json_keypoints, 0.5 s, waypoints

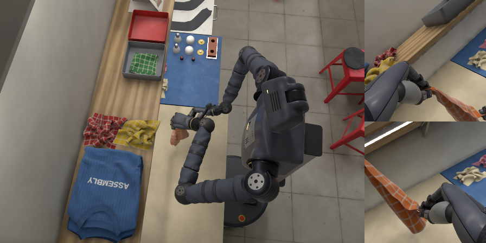R 392 -175 179, 46 76 -46, 87 -49 6, 0, tips 15 42 125, 21 52 126, 4 48 126, -12 47 121, -28 49 110. L 445 -94 358, 26 -13 -96, -94 18 -28, 0, tips 13 -37 126, 19 -49 125, 5 -47 124, -13 -47 122, -27 -49 109. Base. Camera 326 503 1784, 6 -39 -92, -98 -19 1
{"right": {"points": [336.2, -265.6, 233.6, 383.2, -169.8, 177.9, 400.5, -179.7, 179.1], "thumb": [15.0, 41.6, 125.2], "index": [21.3, 51.9, 126.1], "middle": [4.1, 47.8, 126.2], "ring": [-12.1, 47.0, 121.2], "little": [-27.6, 49.2, 109.7]}, "left": {"points": [414.2, -78.6, 473.2, 435.5, -91.8, 355.4, 454.3, -95.4, 360.9], "thumb": [13.4, -37.0, 125.6], "index": [19.0, -49.4, 125.2], "middle": [4.6, -46.8, 124.5], "ring": [-12.7, -46.7, 121.8], "little": [-27.2, -49.3, 109.2]}, "base": [0.0, 0.0, 0.000]}

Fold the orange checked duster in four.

{"right": {"points": [373.5, -290.7, 258.8, 397.7, -197.4, 186.6, 416.9, -202.5, 189.2], "thumb": [17.3, 66.7, 115.1], "index": [19.6, 37.1, 120.2], "middle": [4.7, 40.6, 122.5], "ring": [-12.1, 46.9, 121.1], "little": [-27.5, 50.0, 109.7]}, "left": {"points": [415.7, -61.8, 462.6, 440.0, -78.3, 345.8, 458.7, -81.9, 351.9], "thumb": [17.7, -64.2, 114.9], "index": [19.5, -35.0, 119.2], "middle": [4.9, -42.6, 122.5], "ring": [-12.7, -47.4, 121.8], "little": [-27.1, -49.5, 109.2]}}
